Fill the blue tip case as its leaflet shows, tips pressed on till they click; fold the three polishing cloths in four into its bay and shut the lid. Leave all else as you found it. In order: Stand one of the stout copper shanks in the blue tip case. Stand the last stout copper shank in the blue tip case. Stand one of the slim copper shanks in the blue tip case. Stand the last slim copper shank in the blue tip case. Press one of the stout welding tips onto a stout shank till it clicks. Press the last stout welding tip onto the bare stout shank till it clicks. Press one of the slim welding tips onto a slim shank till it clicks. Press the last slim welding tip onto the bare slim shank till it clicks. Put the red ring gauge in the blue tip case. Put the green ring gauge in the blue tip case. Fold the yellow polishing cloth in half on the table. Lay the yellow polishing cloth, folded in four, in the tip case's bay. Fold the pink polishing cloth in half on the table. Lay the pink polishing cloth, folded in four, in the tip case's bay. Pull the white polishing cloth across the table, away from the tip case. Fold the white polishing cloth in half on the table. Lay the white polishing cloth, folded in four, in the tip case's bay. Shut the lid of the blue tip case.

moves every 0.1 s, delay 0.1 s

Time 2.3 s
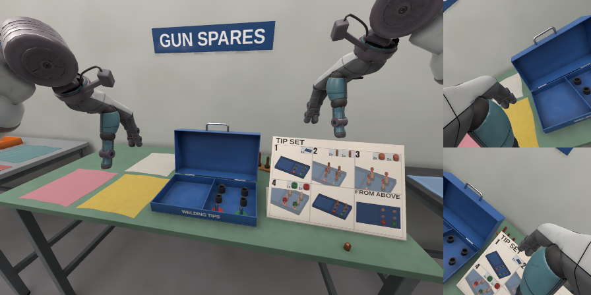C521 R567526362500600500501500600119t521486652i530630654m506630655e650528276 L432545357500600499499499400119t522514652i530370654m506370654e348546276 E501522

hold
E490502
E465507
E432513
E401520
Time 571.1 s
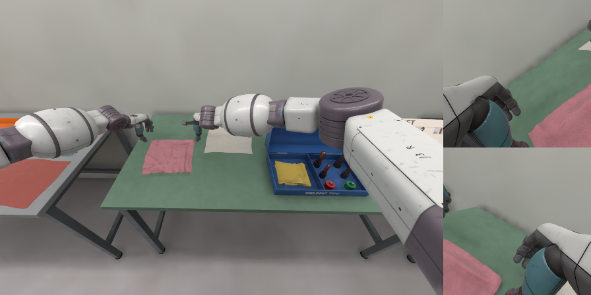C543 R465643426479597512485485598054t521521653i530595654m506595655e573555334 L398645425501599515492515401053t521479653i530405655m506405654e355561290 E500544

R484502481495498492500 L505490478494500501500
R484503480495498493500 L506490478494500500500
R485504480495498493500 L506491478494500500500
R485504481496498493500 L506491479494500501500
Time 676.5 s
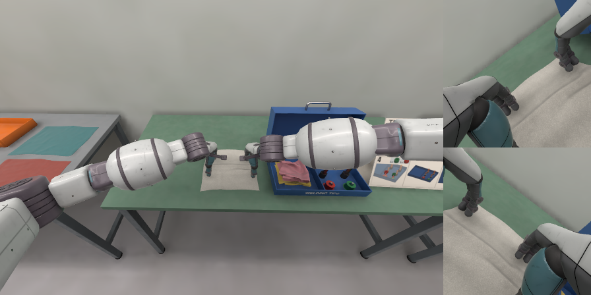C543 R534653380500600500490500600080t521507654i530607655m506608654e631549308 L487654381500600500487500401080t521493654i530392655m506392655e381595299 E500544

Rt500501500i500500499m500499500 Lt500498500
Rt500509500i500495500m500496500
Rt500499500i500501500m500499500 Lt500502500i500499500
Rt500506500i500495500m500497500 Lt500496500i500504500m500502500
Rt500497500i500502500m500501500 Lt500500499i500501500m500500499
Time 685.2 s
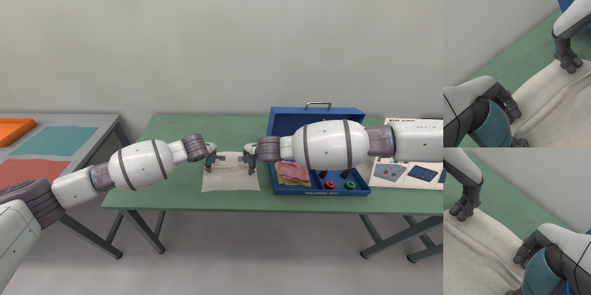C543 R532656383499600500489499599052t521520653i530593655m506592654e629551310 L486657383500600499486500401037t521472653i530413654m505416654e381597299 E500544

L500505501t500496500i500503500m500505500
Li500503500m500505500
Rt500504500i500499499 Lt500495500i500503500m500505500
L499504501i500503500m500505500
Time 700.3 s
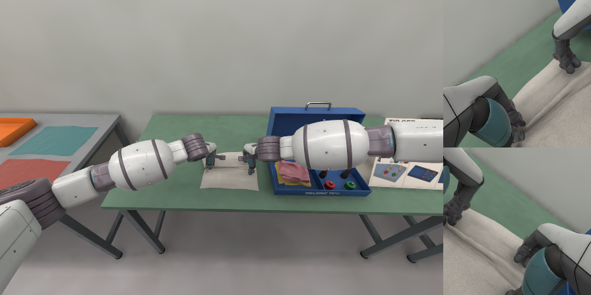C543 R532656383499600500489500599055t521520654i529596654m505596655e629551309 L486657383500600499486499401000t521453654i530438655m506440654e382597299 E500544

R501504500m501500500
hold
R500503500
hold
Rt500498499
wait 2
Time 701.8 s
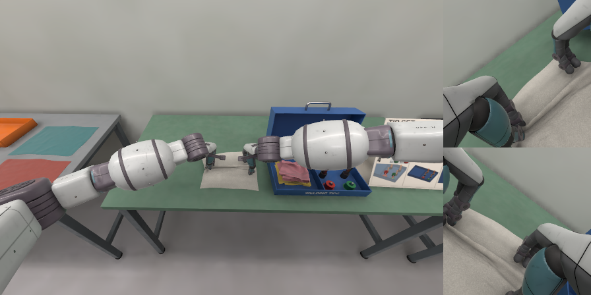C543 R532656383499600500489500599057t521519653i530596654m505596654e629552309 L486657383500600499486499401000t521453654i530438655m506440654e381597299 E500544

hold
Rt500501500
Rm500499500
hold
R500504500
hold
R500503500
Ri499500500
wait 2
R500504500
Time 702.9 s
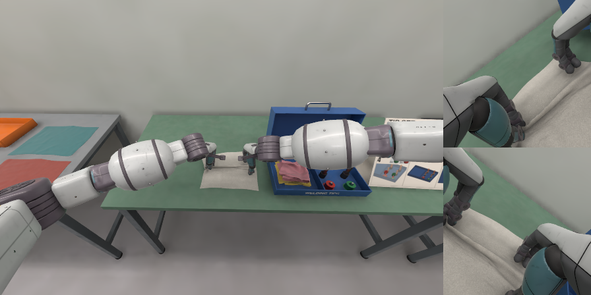C543 R532656383499600500489500599056t521520653i529596654m505596654e629551310 L486657383500600499486499401000t521453654i530438655m506440654e381597299 E500544

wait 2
R501503500t500500499
hold
Ri501499500
R500504500
Rm501501501
R500503500
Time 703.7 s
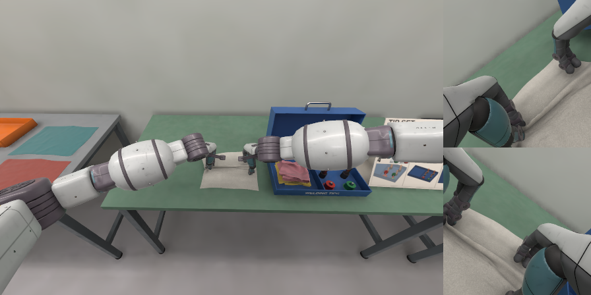C543 R532656383499600501489499599056t521520652i530596654m506596654e629552309 L486657383500600499486499401000t521453654i530438655m506440654e381597299 E500544

Rt500501501
hold
R500504500
hold
R500504500
R500503500t501500500
Rm499501500
Ri499501500
hold
R500504500
hold
R500503500
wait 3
R501504500
hold
R500503500
hold
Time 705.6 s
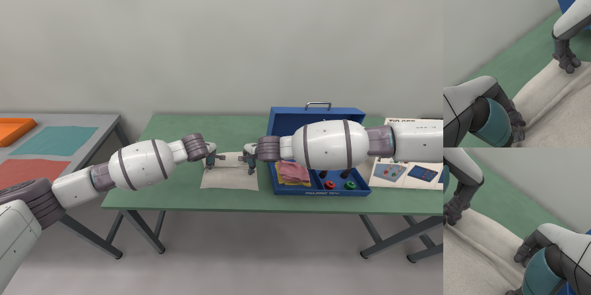C543 R532656383499600500489500599056t521520653i529596654m505596654e629552309 L486657383500600499486499401000t521453654i530438655m506440654e381597299 E500544

R500504500
Rm501501501
hold
R500503500
hold
hold
R500501501
hold
hold
R500501500
Rm499500500
R500500500t499500500
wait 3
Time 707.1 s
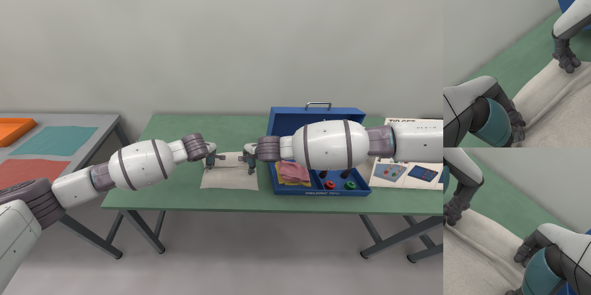C543 R532656383499600500489499599056t521520653i529596654m505596655e629552309 L486657383500600499486499401000t521453654i530438655m506440654e381597299 E500544

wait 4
Rt500502500i500498500m500497499
Rt500505500i500495500m500494499
Rm500495500
Rt500504500i500496500m500496500
Rt500504500i500496500m500496500
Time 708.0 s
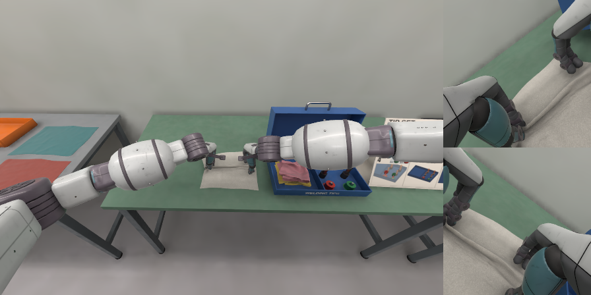C543 R532656383499600500489499599047t521524653i529592654m505591654e629552309 L486657383500600499486499401000t521453654i530438655m506440654e381597299 E500544

Ri500496500m500495500
R500501501t500504500i500496500m500495500
Rt500504500i500496500m500495500
R500502500t500504500i500496500m500495500
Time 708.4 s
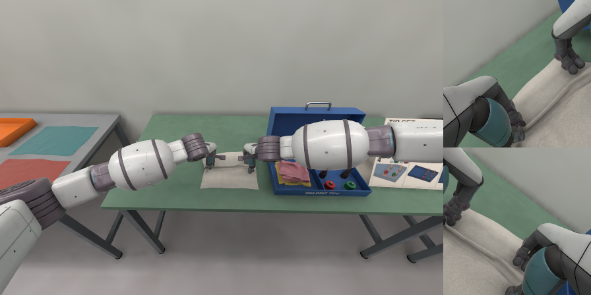C543 R532656383499600500489500599037t521528653i529586654m505585654e629552309 L486657383500600499486499401000t521453654i530438655m506440654e381597299 E500544

R500503500t500504500i501496500m500495500
Rt500505500i501496500m500495500
R500504500t500505500i500496500m500495500
Rt500505500i500496500m500495500
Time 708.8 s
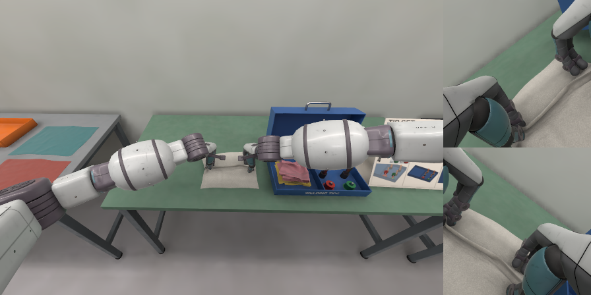C543 R532656383499600500489500599028t521532653i530582654m506579654e629552309 L486657383500600499486499401000t521453654i530438655m506440654e381597299 E500544

Rt500505500i500496500m500495500
R501503501t501505500i500496500m500495500
Rt501506500i500496500m500495500
Rt500506500i500496500m500495500
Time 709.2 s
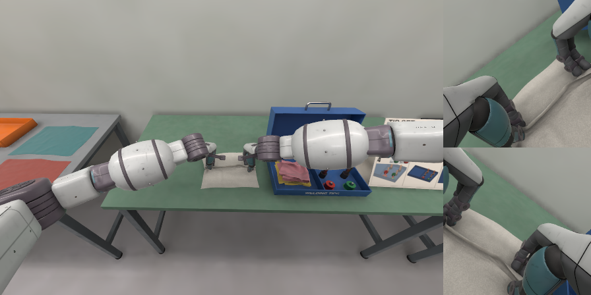C543 R532656383499600500489500599018t521537653i530577654m506573654e629552309 L486657383500600499486499401000t521453654i530438655m506440654e382597299 E500544

R500504500t500505500i500496500m500495500
Rt500506500i500495500m500495500
R500503500t500506500i500495500m500495500
Rt500506500i500495500m500495500
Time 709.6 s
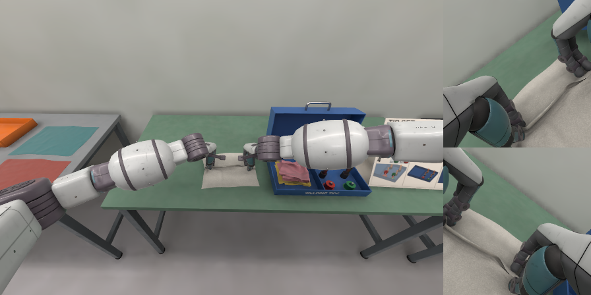C543 R532656383499600500489500599006t521543654i530572655m506567655e629552310 L486657383500600499486499401000t521453654i530438655m506440654e382597299 E500544

Rt500506500i500495500m500495500
R501504500t500506500i500495500m500496500
Rt501507500i500495500
Rt500508499i500494499
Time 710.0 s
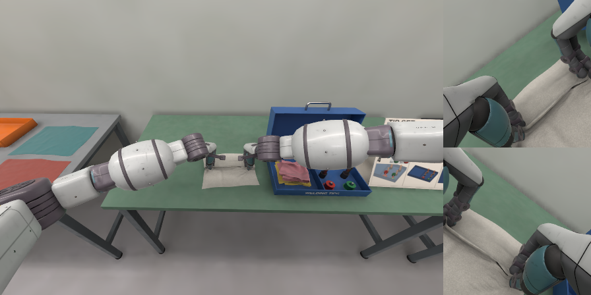C543 R532656383499600500489500599000t521548654i530566655m505562655e629552309 L486657383500600499486499401000t521453654i530438655m506440654e381597299 E500544

R501504501t501506498i500497499m500498499
Rt501515495i499491497m501495498
Rt502524491i499486494m501492496
R500503500t503528489i499483493m501491495
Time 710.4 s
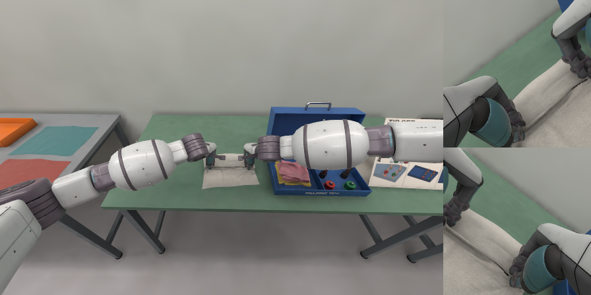C543 R532656383499600500489500599000t521549654i530565655m506561655e629552309 L486657383500600499486499401000t521453654i530438655m506440654e381597299 E500544

hold
hold
hold
R501504500
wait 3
R500503500
hold
R500504500
hold
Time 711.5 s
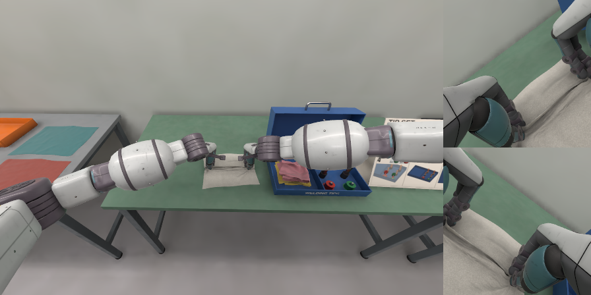C543 R532656383499600500489499599000t521551654i531565655m505560654e629552309 L486657383500600499486499401000t521453654i530438655m506440654e382597299 E500544

hold
hold
hold
R501503500
hold
hold
R500504500
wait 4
R500503500
hold
hold
R500504500
hold
hold
hold
R501502500 L500500501
R501501500 L500498501
R500498500 L500495500
R500495500 L500493500
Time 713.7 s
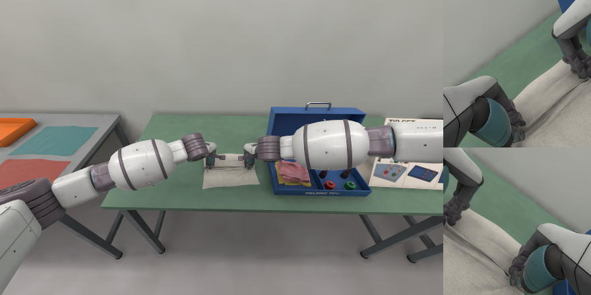C543 R532656383499600500489500599000t521551654i531565655m505560654e630552309 L486656383500600499486499401000t521453654i530438655m506440654e381597299 E500544

R500492500 L500491500
R500490500 L500490500
R500490500 L500490500
R501490500 L499490500
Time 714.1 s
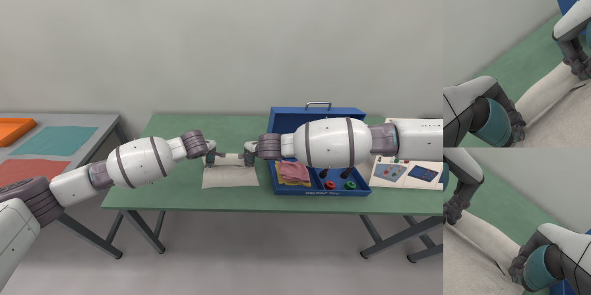C543 R532653383499600500489499599000t520557652i531564655m506558653e630550309 L486653383500600499486499401000t521453654i530438655m506440654e381596299 E500544

R501490500499500499500 L500490500
R500490500 L500489500
R500491500 L500491500501500500500
R500492501 L500492500
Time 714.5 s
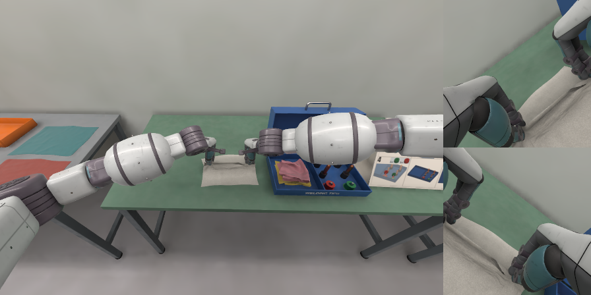C543 R532648383500600500489500599000t520557652i531565655m506558653e631548308 L486648383500600499486499401000t521453654i530438655m506440654e380594300 E500544

R500495500 L500495500
R500497500 L500496500
hold
hold
